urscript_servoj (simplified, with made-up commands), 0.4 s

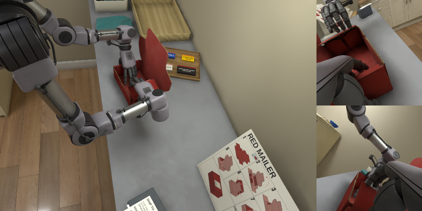R joints 7 11 86 82 -86 -86, 429 -119 92, 6 56 -82, 9 82 57, 81, tips 15 -6 124, 24 85 125, 5 95 125, -15 90 122, -36 83 111. L joints 27 -11 54 25 -91 -87, 467 83 15, -17 7 -98, 9 99 5, 79, tips 14 -29 124, 27 -117 119, 5 -129 118, -18 -122 116, -39 -98 105. Torso joints 678. Base. Camera 27 -720 986, 41 44 -80, 83 -55 12
right: servoj([0.1195, 0.1853, 1.4970, 1.4286, -1.4989, -1.4949])
right: rq_move(39)
right: set_thumb([0.015, -0.006, 0.124])
right: set_index([0.024, 0.085, 0.125])
right: set_middle([0.005, 0.095, 0.125])
right: set_ring([-0.015, 0.090, 0.122])
right: set_little([-0.036, 0.083, 0.111])
left: servoj([0.4792, -0.1884, 0.9507, 0.4319, -1.5943, -1.5179])
left: rq_move(45)
left: set_thumb([0.014, -0.029, 0.124])
left: set_index([0.027, -0.117, 0.119])
left: set_middle([0.005, -0.129, 0.118])
left: set_ring([-0.018, -0.122, 0.116])
left: set_little([-0.039, -0.098, 0.105])
set_torso([0.678])
set_base([0.000, 0.000, 0.0000])

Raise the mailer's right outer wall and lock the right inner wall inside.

right: servoj([0.1110, 0.0531, 1.6192, 1.0051, -1.5737, -1.3785])
right: rq_move(51)
right: set_thumb([0.015, -0.005, 0.124])
right: set_index([0.023, 0.077, 0.125])
right: set_middle([0.005, 0.094, 0.125])
right: set_ring([-0.014, 0.082, 0.122])
right: set_little([-0.035, 0.080, 0.109])
left: servoj([0.4839, -0.2003, 0.9252, 0.3951, -1.5851, -1.5082])
left: rq_move(47)
left: set_thumb([0.015, -0.029, 0.123])
left: set_index([0.027, -0.116, 0.120])
left: set_middle([0.005, -0.128, 0.119])
left: set_ring([-0.018, -0.121, 0.117])
set_base([0.000, 0.000, 0.0004])
